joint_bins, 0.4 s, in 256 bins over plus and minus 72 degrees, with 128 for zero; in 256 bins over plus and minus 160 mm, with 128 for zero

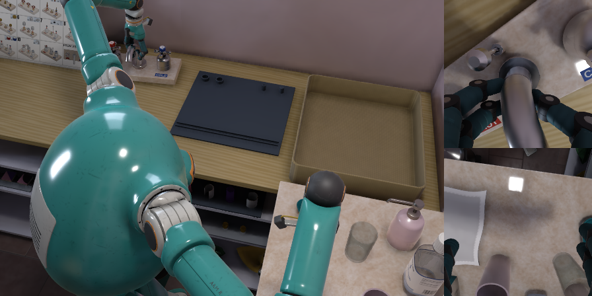R joints 10 94 41 127 -68 111 166, 302 -384 253, 0 1 -100, 50 87 1, 126, tips 0 -75 146, 12 74 147, -12 74 147. L joints 64 120 -86 81 -57 59 -100, 272 711 86, -4 5 -100, 34 -94 -6, 17, tips 0 18 144, 12 -21 146, -12 -11 145. Torso joints 426. Base. Camera -121 -793 1187, 31 61 -73, 90 -44 1

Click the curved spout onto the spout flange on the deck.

128 127 128 128 128 128 128 255 128 128 128 128 128 128 128 128 128 128 129 129 129 128 129 128 33 128 152 140 128 104 139 128 113 134 128 128 128 128
